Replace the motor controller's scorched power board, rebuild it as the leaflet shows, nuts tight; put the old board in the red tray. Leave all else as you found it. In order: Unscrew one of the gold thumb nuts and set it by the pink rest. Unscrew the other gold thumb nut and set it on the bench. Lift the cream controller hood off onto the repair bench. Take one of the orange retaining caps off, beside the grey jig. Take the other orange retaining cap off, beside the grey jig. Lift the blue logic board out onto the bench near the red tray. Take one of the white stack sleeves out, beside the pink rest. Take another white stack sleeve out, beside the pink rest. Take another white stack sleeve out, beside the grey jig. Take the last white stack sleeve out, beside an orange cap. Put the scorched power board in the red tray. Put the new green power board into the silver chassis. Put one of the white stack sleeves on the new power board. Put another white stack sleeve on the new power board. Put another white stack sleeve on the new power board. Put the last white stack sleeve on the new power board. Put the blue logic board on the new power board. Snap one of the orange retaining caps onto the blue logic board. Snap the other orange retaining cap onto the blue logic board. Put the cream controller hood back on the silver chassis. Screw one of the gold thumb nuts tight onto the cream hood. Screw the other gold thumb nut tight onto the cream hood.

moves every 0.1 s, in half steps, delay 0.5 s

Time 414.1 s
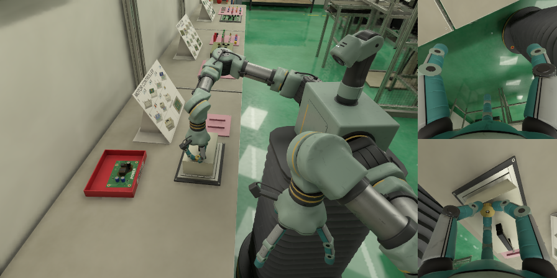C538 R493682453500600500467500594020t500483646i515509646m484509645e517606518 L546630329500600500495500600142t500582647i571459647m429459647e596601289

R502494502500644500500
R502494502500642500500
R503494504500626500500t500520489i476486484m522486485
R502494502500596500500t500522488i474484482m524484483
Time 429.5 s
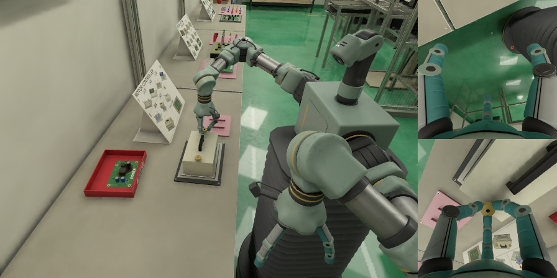C538 R499679499501600500401501488020t500482646i517509646m485509646e542605553 L546630329500600500495500600142t500582647i571459647m429459647e596600289

Rt500521488i474485482m525484481
Ri474485483m525484482
R502502502498506500500
R502502502498544500500
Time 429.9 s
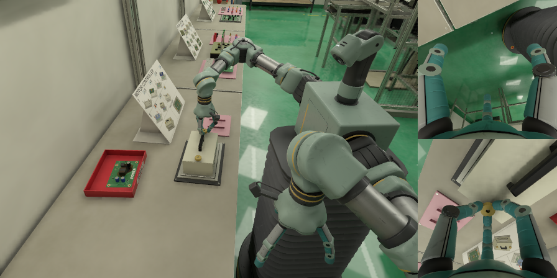C538 R499681499500600500401500488020t500483646i517509646m485509646e542606553 L546630329500600500495500600142t500582647i571459647m429459647e596600289

R502502502500586500500
R502502502500620500500
R502502502500632500500
R502502502500636500500
R500502502500636500500
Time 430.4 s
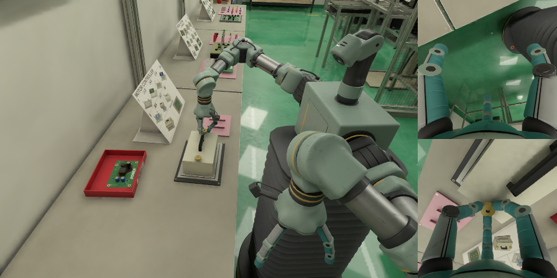C538 R499681499500600500401500490019t500483645i517509645m485509645e542606553 L546630329500600500495500600142t500582647i571459647m429459647e596600289

R500502502500638500500e496516499
R500502502500638500500
R500502502500638500500
R500502502500636500500
